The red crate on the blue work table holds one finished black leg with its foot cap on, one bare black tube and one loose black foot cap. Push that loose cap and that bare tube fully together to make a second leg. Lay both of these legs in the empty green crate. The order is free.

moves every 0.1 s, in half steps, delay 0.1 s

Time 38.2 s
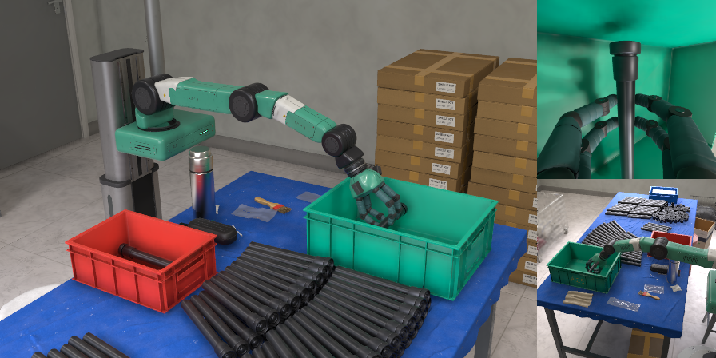C523 R573706658550581469567441454019t519482645i518517645m482517645r482482645e482639721

R500530500e498530502
R500528500e498530502
R500522500e498528502
R500512500
R500502500
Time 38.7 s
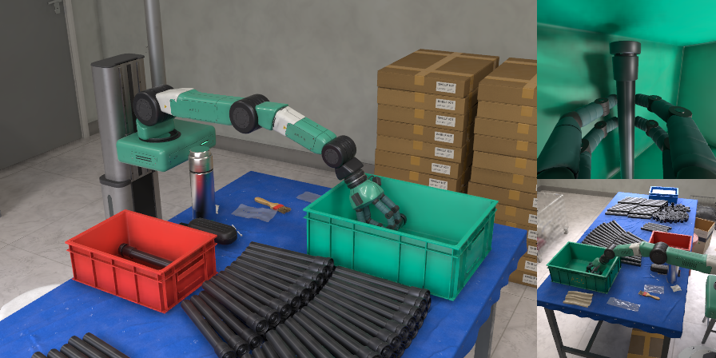C523 R573713658550581469567441454019t519482645i518517645m482517645r482482645e482648721

hold
hold
hold
hold
R500508500
R500516500
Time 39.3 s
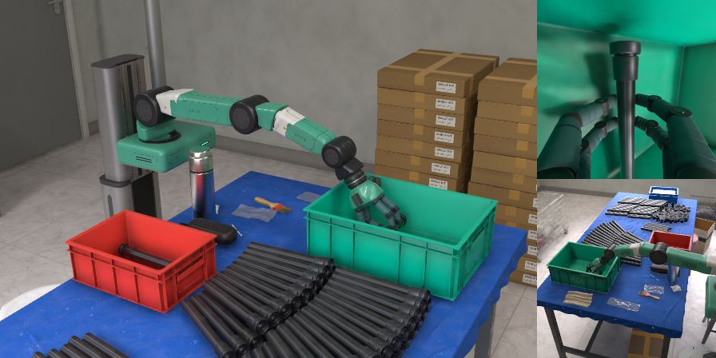C523 R573713658550581469567441454019t519482645i518517645m482517645r482482645e482648722

R500520500
R500518498
R500512500t500520490i499472487
hold
hold
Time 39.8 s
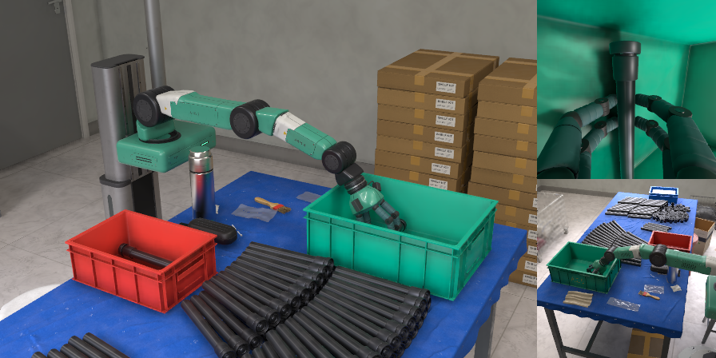C523 R573717658550581469567441454019t519483645i518517645m482517645r482482645e482652721

hold
hold
R500500500t500510496i500485495m500484494r500516494
Rt500500501i500499500m500499500r500501500
Rt500498500i500502500m500502500r500498500
Rt500497500i500503500m500503500r500497500
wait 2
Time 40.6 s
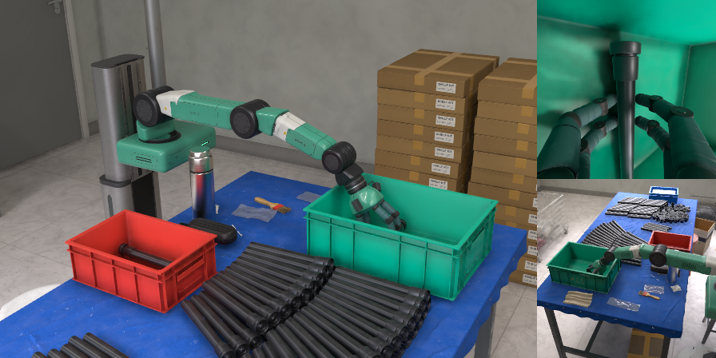C523 R573717658550581469567441454024t519480646i518520646m482520646r482480646e482651721

hold
hold
R496490501r500498500
R489470504
R480442500i500501500m500502500
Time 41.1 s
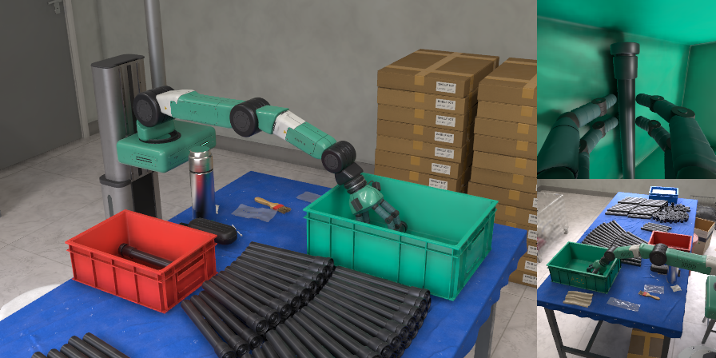C523 R573716659550581469567441454026t519479645i518521646m482521646r482478646e482650721

R471422493t500498500i500502500m500503500r500498500
R465408480t500498501i500503501r500498501
R464400473t500497501
R458400472m500502501
R452404473504504501500i500501500
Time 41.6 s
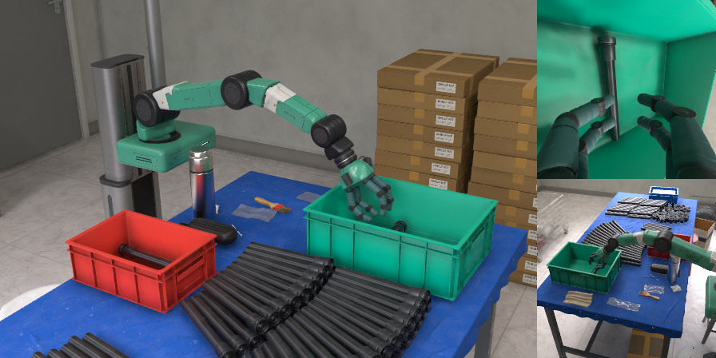C523 R565694655550581469567441454031t519476646i518524647m482523646r482476646e477629721

R438410471508508501500
R424426472511514504500
R408448478515518505500
R398472482519524505500
R389488484523528506500
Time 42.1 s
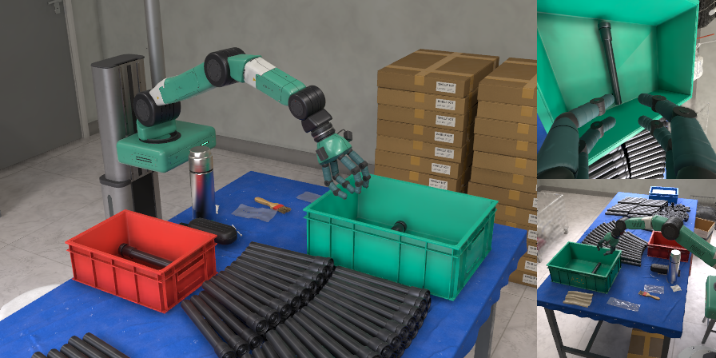C523 R546676649545584471562447442032t519476646i518524647m482525647r482476647e466612719

R389494484525530508500
R391496487525530508500
R391496487525530508500
R391496487525530507500
R391496485525530507500
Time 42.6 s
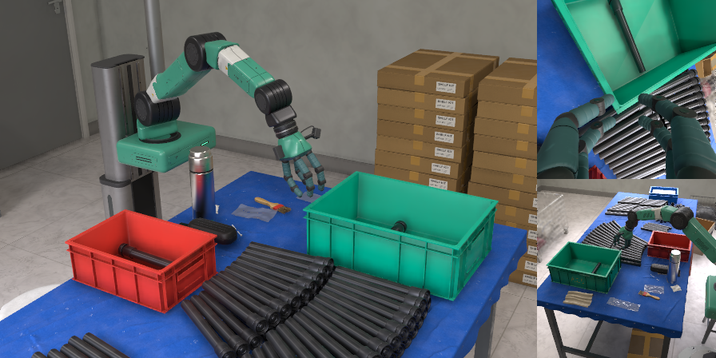C523 R517675645534592480546465418032t519476646i518524647m482525647r482476647e453601717

R389496484523530508500
R389498484525530508500
R391498487525530508500
R389498484525530508500
R387500486523530506500
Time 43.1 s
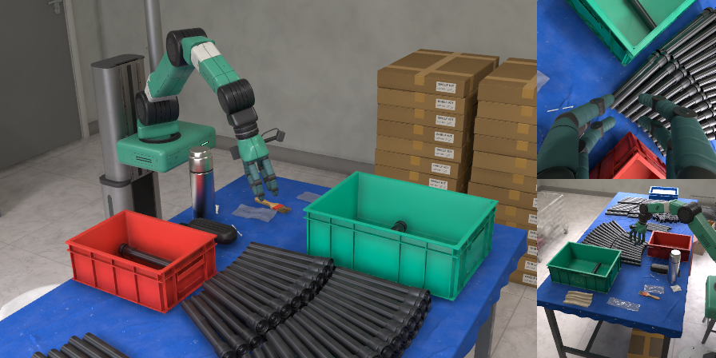C523 R489674642524597493523487404032t519476646i518524647m482525647r482476647e440596712

R387504486523530506500
R388508488525530507500
R388514488525530508500
R388520488525530508500
R390524491525530508500
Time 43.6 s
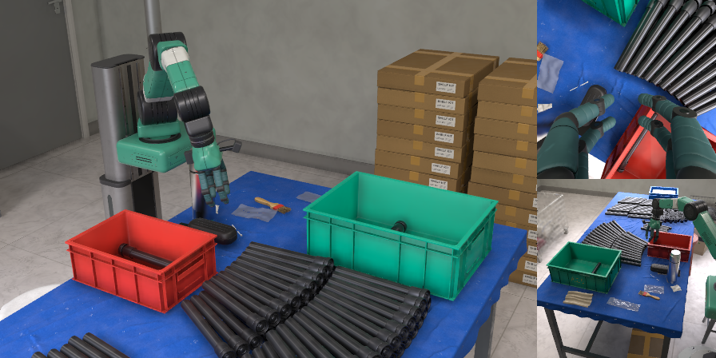C523 R460676639519598508497508400032t519476646i518524647m482525647r482476647e428597706

R392528491525530507500
R392532491523530506500
R390534491523530506500
R392534491525530508500
R396532492525528508500
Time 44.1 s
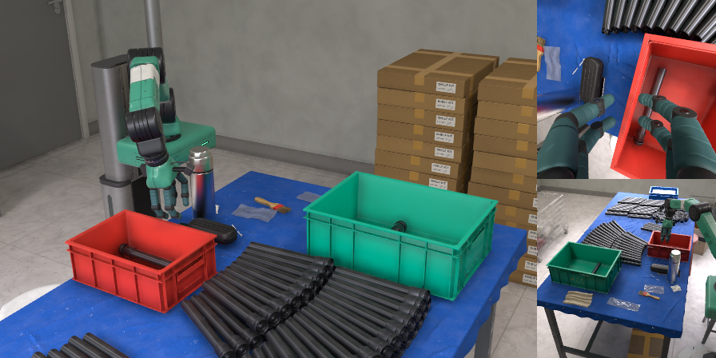C523 R432683637518595524470528409032t519476646i518524647m482525647r482476647e414605697

R404530493521526506500
R419524496517522505500
R440518497513516504500
R464512498508510503500
hold
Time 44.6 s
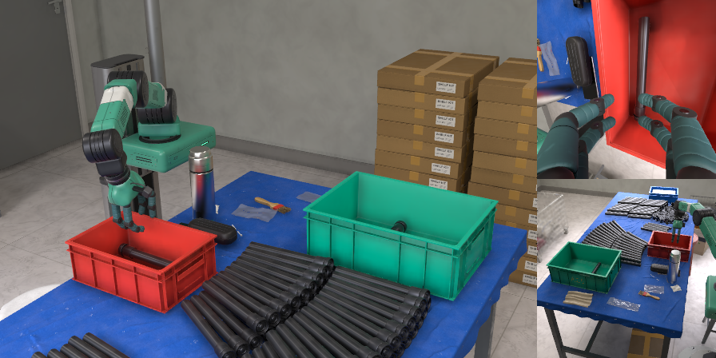C523 R411689636519592535452540422032t519476646i518524647m482525647r482476647e402619689

hold
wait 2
R500500500
hold
hold
R500522498502500498500t500502500i500496499m500495499r500504499
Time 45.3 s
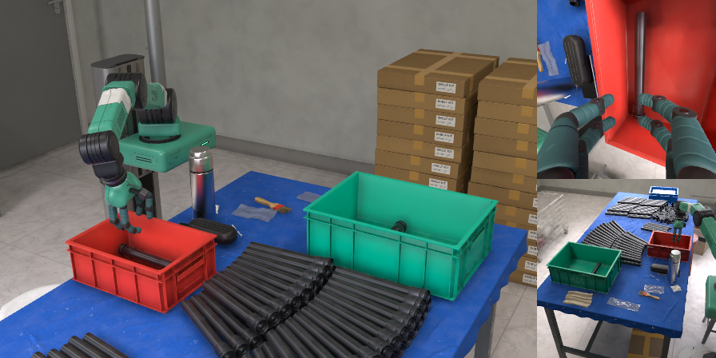C523 R411690636519592535451540423032t519476646i518524647m482525647r482476647e401620689

R500546498t500506499i500491498m500490497r500509498
R498572498502500498500t500501500i500499500m500499500r500501500
R498584500502500498500i500502501r500498501
R500586502504500499500t500497501
R503576505
